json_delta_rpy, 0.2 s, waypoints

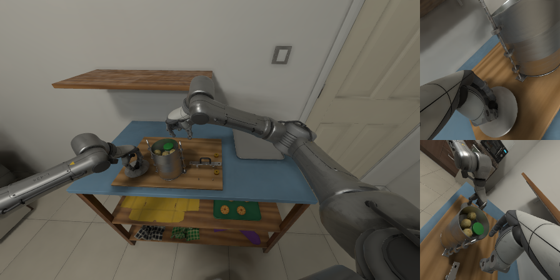R 633 -15 199, 16 -9 -98, 51 86 0, 36, tips 13 14 134, 17 86 136, 7 47 79, -11 44 70. L 670 219 34, 0 -1 -100, -81 58 0, 18, tips 16 -33 134, 26 -67 135, 6 -65 136, -11 -44 72. Base. Head -14 38. Camera 140 -20 552, 76 -19 -62, -24 -97 0

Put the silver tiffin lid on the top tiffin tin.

{"right": {"position": {"x": -6.5, "y": -26.9, "z": -18.1}, "rotation": {"roll": 2.6, "pitch": 4.7, "yaw": -11.4}, "grip": 0.34, "thumb": {"thumb_x": 0.8, "thumb_y": 1.9, "thumb_z": 0.0}, "index": {"index_x": 0.0, "index_y": 0.2, "index_z": 0.0}, "middle": {"middle_x": 0.0, "middle_y": 0.1, "middle_z": 0.9}, "ring": {"ring_x": -0.2, "ring_y": -0.2, "ring_z": 1.3}}, "left": {"position": {"x": 0.2, "y": 0.2, "z": -1.8}, "rotation": {"roll": 0.5, "pitch": -0.2, "yaw": 0.0}, "grip": 0.14, "thumb": {"thumb_x": 1.0, "thumb_y": -5.0, "thumb_z": 0.0}, "index": {"index_x": -0.3, "index_y": -0.5, "index_z": -0.1}, "middle": {"middle_x": 0.0, "middle_y": -1.4, "middle_z": -0.4}, "ring": {"ring_x": -0.4, "ring_y": 0.5, "ring_z": -0.5}}}
